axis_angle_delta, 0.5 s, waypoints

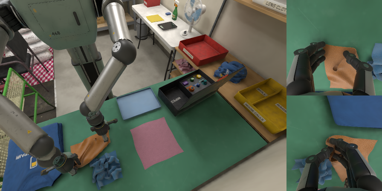R 634 -184 36, 0 0 -100, -98 -21 0, 1, tips 0 -11 146, 23 -3 145, 0 8 149, -23 -2 144. L 511 4 20, -1 0 -100, 100 -2 -1, 48, tips 0 33 145, 23 -32 147, 0 -32 146, -23 -32 147. Base. Camera 863 120 820, -55 21 -81, 36 93 0

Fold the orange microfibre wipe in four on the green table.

right position: 0.0 0.0 0.0; gripper: 0.0; thumb: 0.0 1.2 -0.6; index: 0.0 0.0 0.0; middle: 0.0 -1.1 -0.5; ring: 0.0 0.0 0.0
left position: 0.0 0.0 -0.5; gripper: 4.6; thumb: 0.0 0.0 0.0; index: 0.0 0.0 0.0; middle: 0.0 0.0 0.0; ring: 0.0 0.0 0.0
base: 0.0 0.0 0.0
